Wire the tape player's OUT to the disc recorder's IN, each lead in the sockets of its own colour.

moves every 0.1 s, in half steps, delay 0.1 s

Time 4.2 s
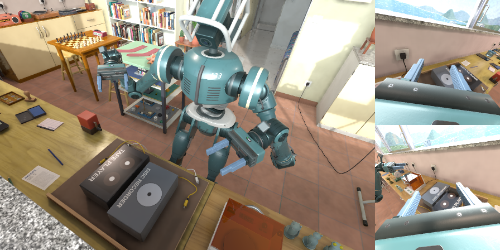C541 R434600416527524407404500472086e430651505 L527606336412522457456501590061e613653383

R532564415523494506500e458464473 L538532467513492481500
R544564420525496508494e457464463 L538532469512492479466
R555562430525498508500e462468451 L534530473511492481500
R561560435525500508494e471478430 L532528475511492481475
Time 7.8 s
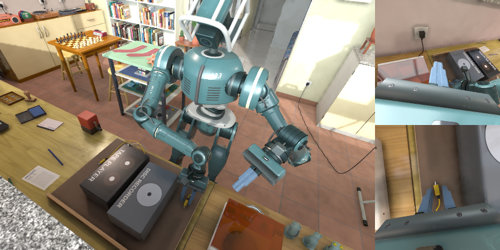C541 R509683347476590464407489536023e463627413 L540618324426550455448500585000e622644380

R502512502
R500512500
R500510500
R500510500500500500497
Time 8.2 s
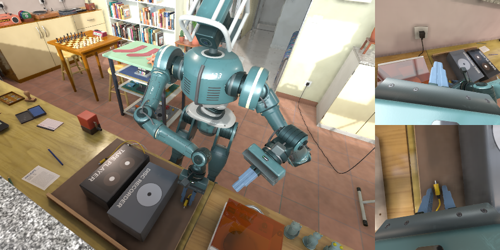C541 R510685347476590464407489535023e463628413 L540618324426550455448500585000e622644380

R500512500
R500512500
R500500500
hold
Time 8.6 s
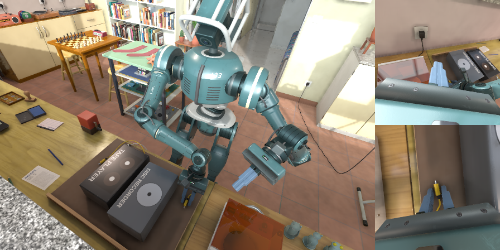C541 R510686347476590463407490535020e463629414 L540617324426550455448500585000e622644380

hold
hold
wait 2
R500500500500500500479
hold
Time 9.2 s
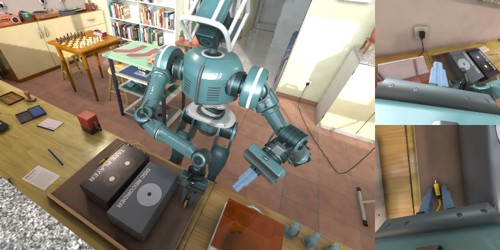C541 R510686347476590464407489535020e463629414 L540618324426550455448500585000e622644380

hold
hold
hold
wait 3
R500478500500498498500
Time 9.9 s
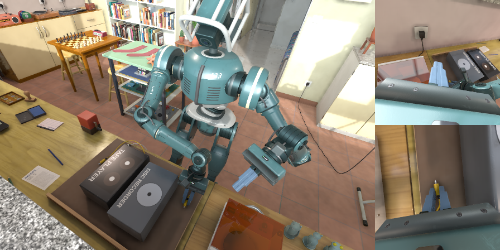C541 R510686347476590464407489535011e463629414 L540618324426550455448500585000e622644380

R498452498498494496500
R498420496497492492500
R496400498497490490500 L496502500
R492388501497486490500 L482508505502498498500
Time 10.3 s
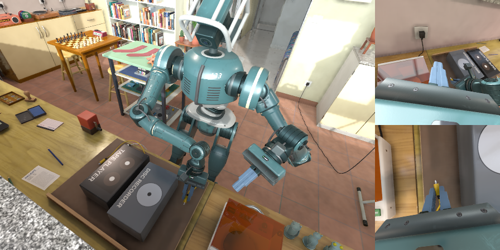C541 R510674347481590462405494531011e460625413 L540618324426550455448500585000e622644380

R482394505495484490500 L465516513504496496500
R465418519493474492500 L443524518505494492500
R446450534494466496500 L430532523507494489500
R433478543494462498500 L422534526507494489500
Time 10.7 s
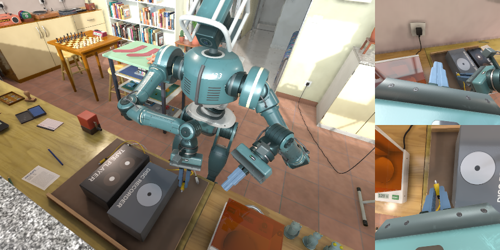C541 R504655350493590456401500516011e448617415 L532622327430554454445499584000e619644377

R431494545494462498500 L420534526507492489500
R429502547494460498500 L420534526507492489500
R427502548494460498500 L422536526507492489500e416516476
R423500548494460500500 L422536526507492489500e412516483
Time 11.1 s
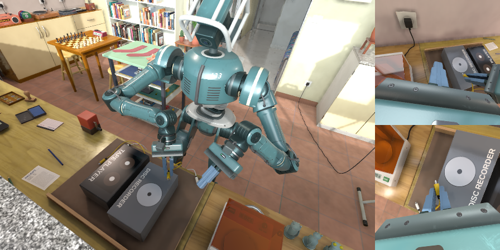C541 R490654360507588453401501488011e429617429 L515629332437562454441499581000e606645370

R419500546494462500500 L422534526507490489500
R411500545494462498500 L422532526507488491500
R407500543492462497500 L420534528507488491500e428486481
R401500542492462497500 L416536530509486491500e434466471
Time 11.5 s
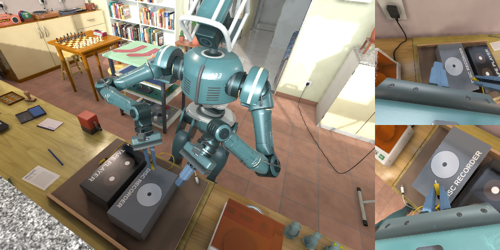C541 R472654369521586453408501461011e413617450 L498636338445569453435499576000e587647367

R399502540492464497500 L414536531509482491500e429454467
R397502538492464497500 L410536531510480493500e420450472
R396500536492464495500 L408536531508478493500e412446479
R398500536494466496500 L408536533508476493500e405444487
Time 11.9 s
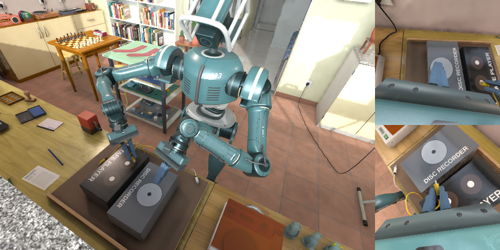C541 R451654378536582455421501438011e406614472 L480644345456575451425499567000e572639361

R404502535494468496500 L410536533510476493500e402442497
R424500528494472496500 L412536533510476493500e400440510
R445500520496480498500 L416536530508478495500e405440517
R473502510498490500500 L432542525506484498500e425454520
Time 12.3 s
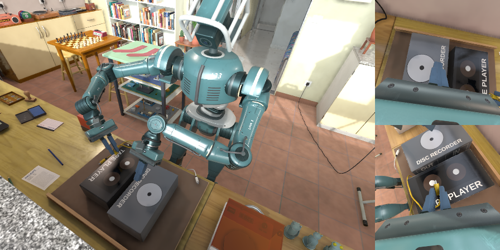C541 R434654384548579461436501423011e405612482 L461652352469580449415500553000e551626361

L449546520504490500500e448478522
L467546515e469502520
R502498500 L479540512
L488524507
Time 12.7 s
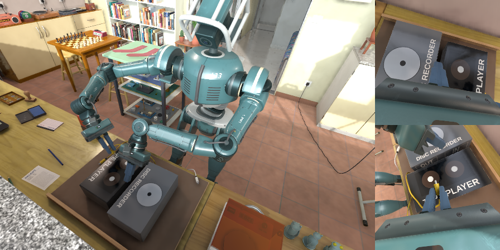C541 R431655385549579462438500422011e405612483 L451661356473582449412500547000e539621365

L496508504
hold
hold
L500502500
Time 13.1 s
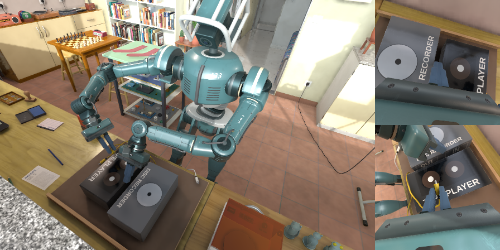C541 R431654385548579462438500422011e405612483 L450663356473582449412500547000e538622367

L500504502
L500508504
L498508506500502500500
L498510506
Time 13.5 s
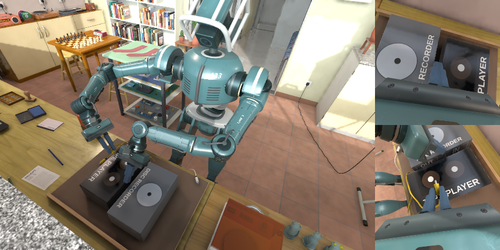C541 R431654385548579462438500422011e405612483 L451664357473582449412500547000e538623367

L498510506500502500500
L500510504e500496498
L500510502e500486494
L500510500e500486494
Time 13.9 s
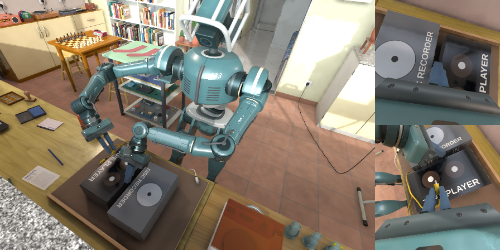C541 R431654385548579462438500422011e405612483 L450666358472582450412500548000e538623367

L500510500
R500500500 L500510500
L500510500
L500512500
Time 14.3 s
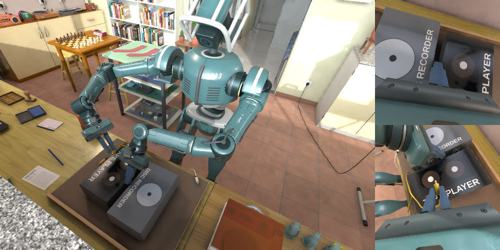C541 R431654385548579462438500422011e405612483 L450668358472582450412500548000e538622366

L500512500
L500512500
L500512500
L500510500
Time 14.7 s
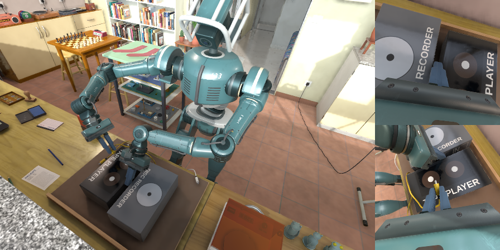C541 R431654385548579462438500422011e405612483 L450671358472582450412500548000e538623367

L500506500
hold
hold
hold
L506500498500500500512
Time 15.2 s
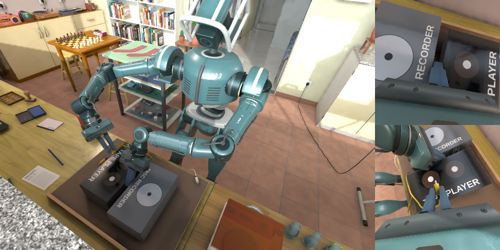C541 R431654385548579462438500422011e405613483 L450672358472582450412500548000e538623367

L510500495500500500524
L514500493
L515504491500500498532
L515504491
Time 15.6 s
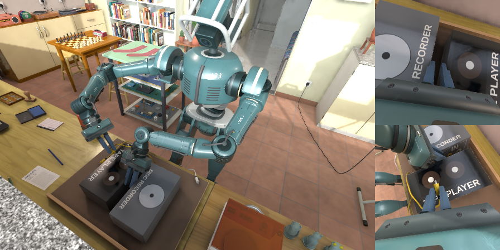C541 R431654386548579462438500422011e405612483 L452671357472582450412499548018e540623366

L517504491500500498525
L515504491
L515504491500500500519
L515502489
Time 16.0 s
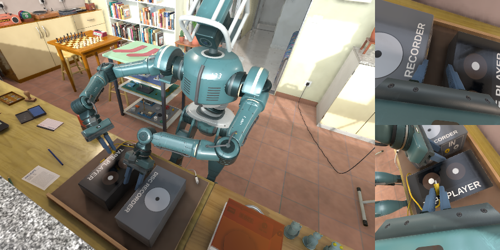C541 R431654385548579462438500422011e405613483 L454671356471582450413499549050e542624364

L513502491500498498517
L515502489
L517506489
L513504491
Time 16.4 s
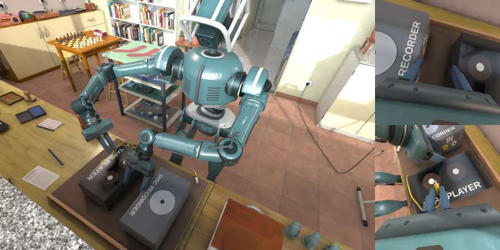C541 R431654386549579462438500422011e405613483 L456671355471582450413499549071e544624363

hold
hold
hold
R509502483500496500500 L506484496500498498474
R519502464500494498500 L506466496500500498460
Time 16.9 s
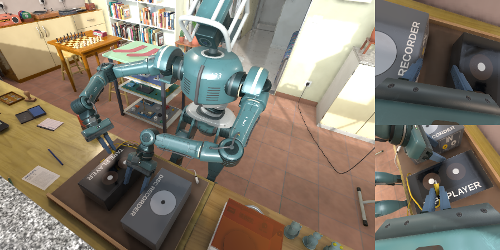C541 R431654386549579462438500422011e405613483 L457672355471582450413499549071e545624363

R528504450498494498500 L504454494498506502460
R532506443498494498500 L505460488498514502466
R533504437498492498500 L512474475498524502500
R535504435498492498500 L521490464498532504500
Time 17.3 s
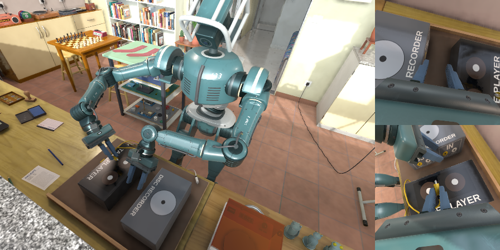C541 R436655376551578463441500419011e406615472 L458664353469581451415499553038e548620360

R535504435498492498500 L527498458496536504500
R535504437498492496500 L527498460496536506500
R533504437498492496500 L525496460496536506500
R533506437498492496500 L527498460496538504500
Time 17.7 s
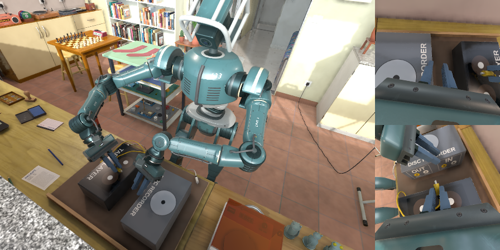C541 R444656363555576466447501415011e411618458 L463662345455579458430498572022e561619354

R533510437498492498500 L527496460496538504500
R530516444498494498500 L527496462496536504500
R523530456498496500500 L527496462496536506500
R514544469498498500500 L527498462496536506500
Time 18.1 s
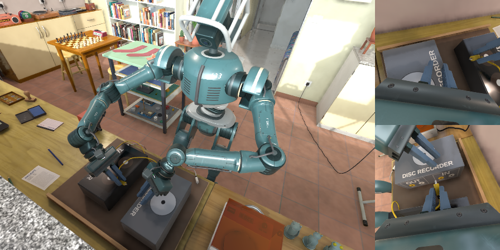C541 R450658350559575468452501412011e418619444 L468661337442576470452498588022e575617351

R507548481498498500500 L529498462498536504500
R503542488 L529498462496536504500
R502524494 L525506466496534504500
L520516472496528504500
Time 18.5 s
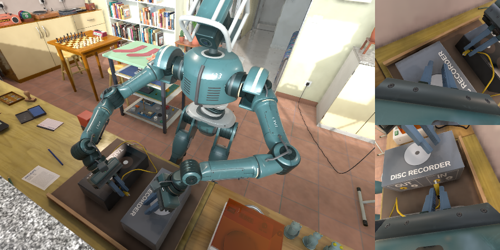C541 R452667345559574469453500412011e422623438 L474661329433572484476499597022e585615351

L513524485498518502500
L504528496
L500530502
L498526504
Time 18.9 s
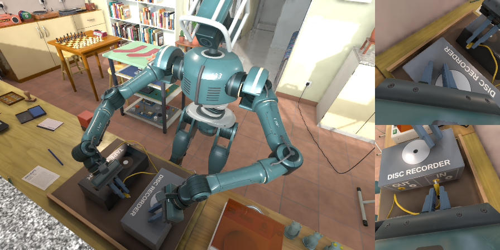C541 R453668345559574469453500412011e423623438 L477665325430571492489500599022e587617351

L500530504
L500540506
R498504498 L502550506
L506560506
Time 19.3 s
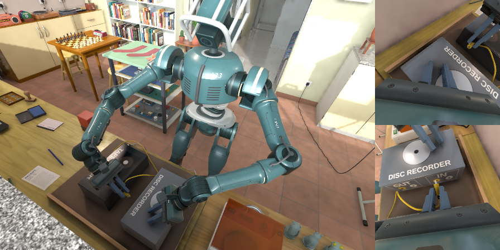C541 R453667345559574468453499412011e423623438 L476666325428568492489500599022e587619352

L510560505
L510562505
hold
hold
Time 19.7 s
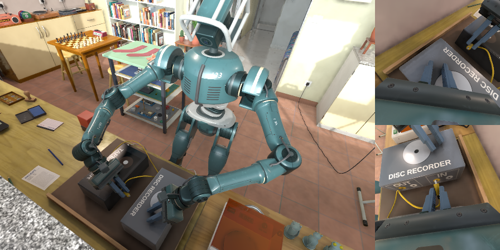C541 R453668346559574468453499412011e423623438 L476666325426566491489501599022e587620352

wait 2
R498504494
R495506492
hold
R497504492
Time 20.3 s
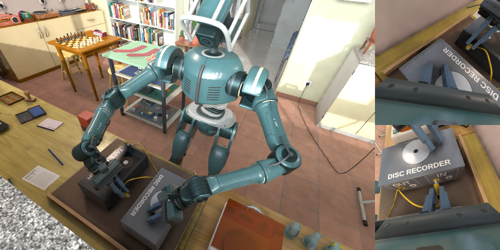C541 R452668345559574468453499412011e423623438 L476666325425566491489501599022e587620352

hold
hold
R506516496509500511500 L507558510e490502501
R512528495516500525500 L501556514
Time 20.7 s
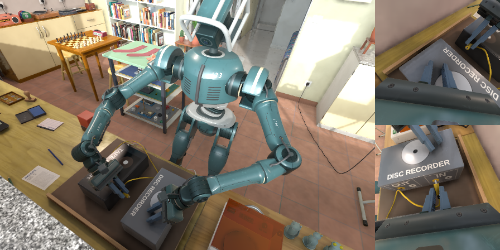C541 R452668345559575468453499412011e423623437 L476666325426566491488501599022e587620352

R517538493519498533500
R514546493519498533500
R510548493514500527500
R508546493509500519500
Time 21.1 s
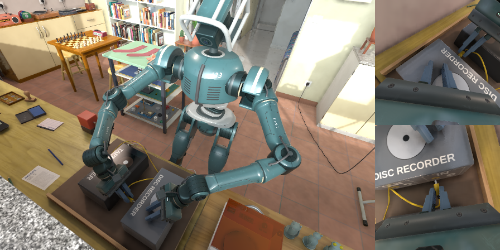C541 R456676344540589479454500411011e427620431 L475666327426567491489501599022e587619352

R504530494
R500514496502500502500
hold
hold
hold
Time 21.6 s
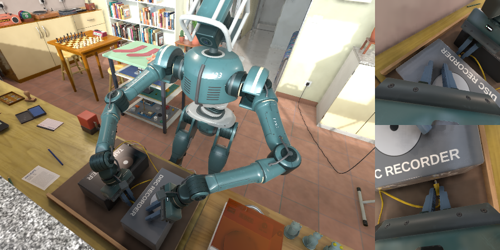C541 R456680344535592481454500411011e430620428 L475666327426567491489501599022e587619352

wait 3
R502504496
R506504494
R509504491
R509504491
R509504491
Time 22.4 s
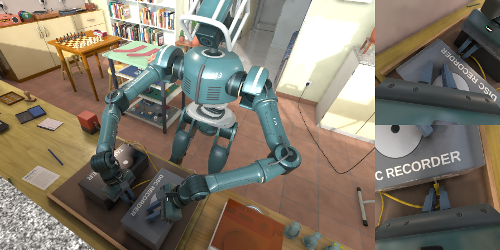C541 R458680343535592481454500411011e431620428 L475666327426567491489501599022e587619352

R511504491
R517502489
R521502488500498496500
R525502486
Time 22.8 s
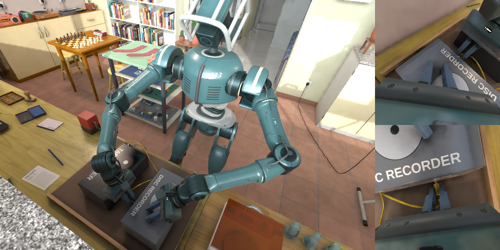C541 R458680343534592482453500412011e431620427 L475666327426567491489501599022e586619352

R529502486
R529502486498496496500
R531502486496496494500
R535502483495496492500
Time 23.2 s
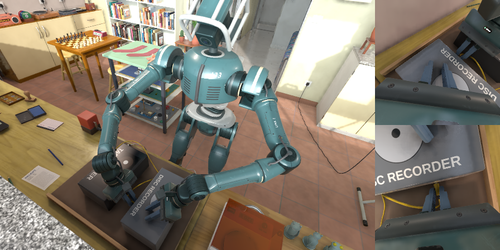C541 R459680343533593483454500411011e432619426 L474666327426567491489501599022e586619352

R537500483
R539498485497496492500
R543498483
R547496482495496490500
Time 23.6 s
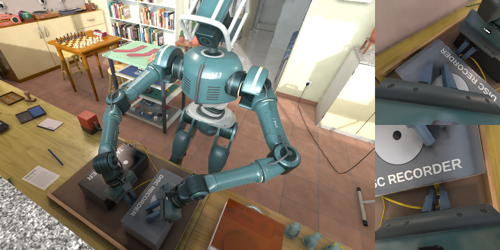C541 R460680342534592482454500411011e433620426 L474666327426567491489501599022e586619352

R502504496500500500500 L502504494500500500500
hold
hold
hold
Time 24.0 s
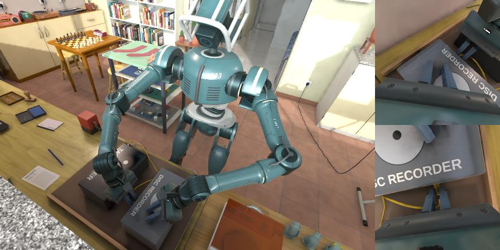C541 R460680342534593483455500411011e432619426 L475666326425566491488500599022e587619352

hold
hold
R502504496
R498504498
hold
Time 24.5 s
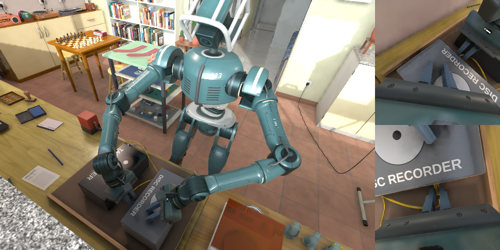C541 R460680342534593483455500411011e432619426 L475666326426566491489501599022e587619352

hold
hold
R498504498500500500513
hold
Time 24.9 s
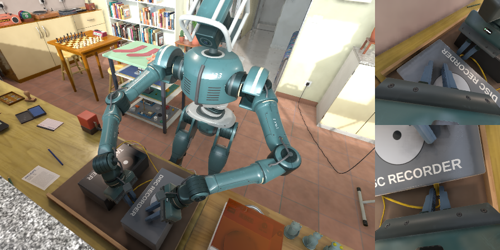C541 R460680342534592483455500411012e432619426 L475666326426566491489501599022e587619352

hold
hold
R494490502
R488472505
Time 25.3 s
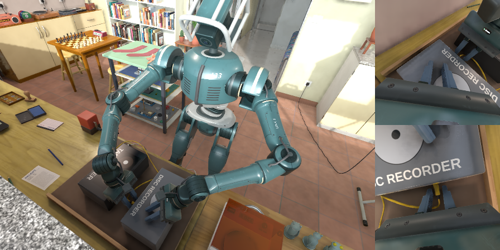C541 R459680342534592483455500411024e432620426 L474666326426566491489501599022e587619352

R486446505
R490426505
R507418512500506500500
R536426523500516500500
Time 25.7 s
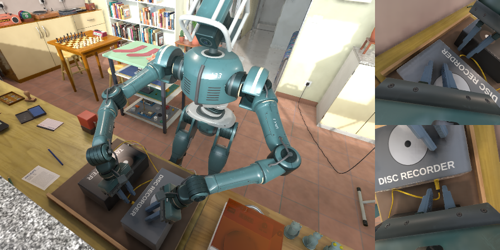C541 R457668343534592482454500411024e429615428 L474666326426566491489501599022e587619352

R563448535500526500503
R580476544500534498500
R588496547500538498503
R592502549502538498500
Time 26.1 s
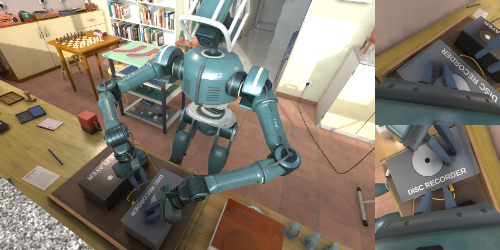C541 R470659351530592475437499422028e423611433 L474666326426566491489501599022e587619352

R594500551502538498500
R592500551500538498500
R590502551500538498504
R590502551500540498500
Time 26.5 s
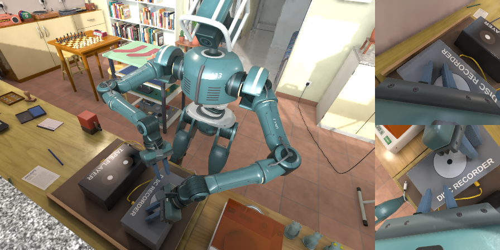C541 R489659361522592467419499442032e423611433 L474666326426566491489501599022e587619352

R590502551500540498500
R588500549500540498500
R586508548502538498503
R584520544502536498500
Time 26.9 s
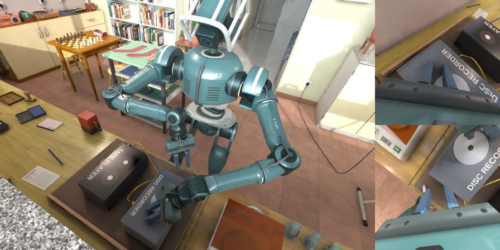C541 R508659372513591460406499467035e430613426 L474666326426566491489501599022e587619352

R567538531500528498500
R543558515500520500500
R520572500
R509576491
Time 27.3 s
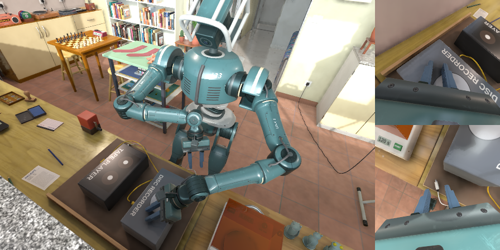C541 R520668377506591458401499485035e442619419 L474666326426566491489501599022e587619352

R503572488500500498500
R501558488
R499540492
R500518496500500500500
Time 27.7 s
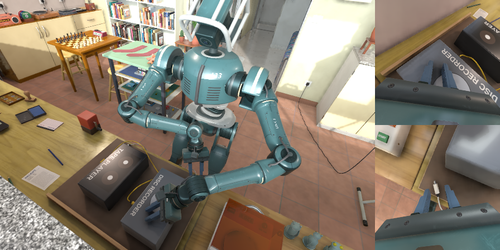C541 R521681375506591458401500485035e445627420 L474666326426566491489501599022e587619352

hold
R500500500
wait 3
R500498502
R500496502
hold
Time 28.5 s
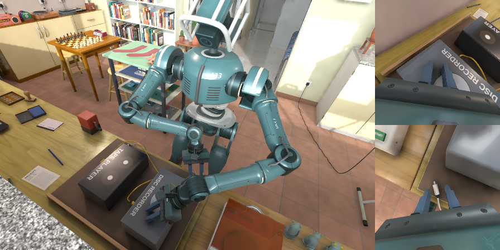C541 R521682375506591458401500485035e445628420 L474666326426566491489501599022e587619352

R500500500
hold
R500502500500500500488
R502506500
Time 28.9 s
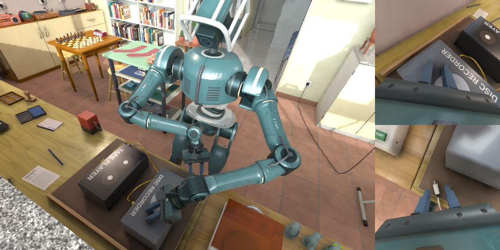C541 R521682375506591458401500485034e445627420 L474666326426566491489501599022e587619352

R504516500500498500491
R506520500
R504520500
R500516500
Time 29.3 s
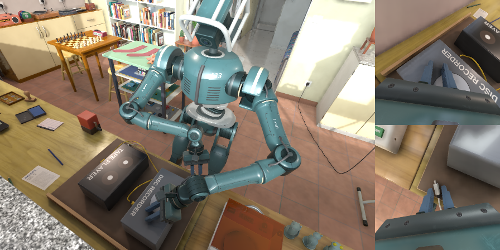C541 R522685375507591458401500484020e446629421 L474666326426566491489501599022e587619352

R498514500
hold
R500504500
R500504500500500500479
hold
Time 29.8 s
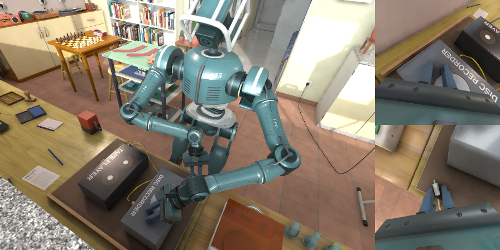C541 R522687375507591458401500484020e446630421 L474666326426566491489501599022e587619352

hold
hold
hold
hold
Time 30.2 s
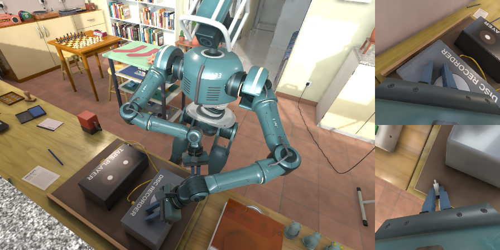C541 R521687375506591458401499485011e446630421 L474666326426566491489501599022e586619352

hold
hold
R504482500502496498500
R500456498502494498500
R488422495500492498500
